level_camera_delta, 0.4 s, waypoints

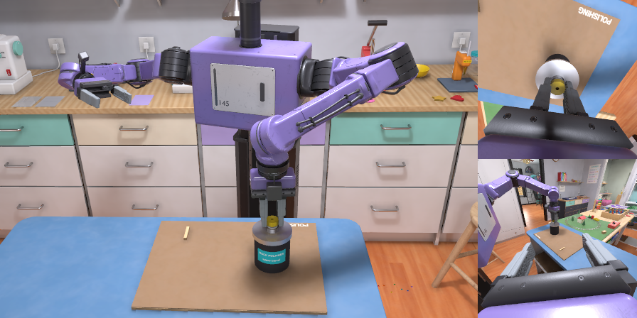R -370 478 1273, 72 12 -68, -66 -18 -73, 94. L 58 638 904, 0 100 -1, 100 0 4, 27. Camera 773, -1 47 88, 100 3 0

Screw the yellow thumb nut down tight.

R500500498500500500500 L500502498500491500473
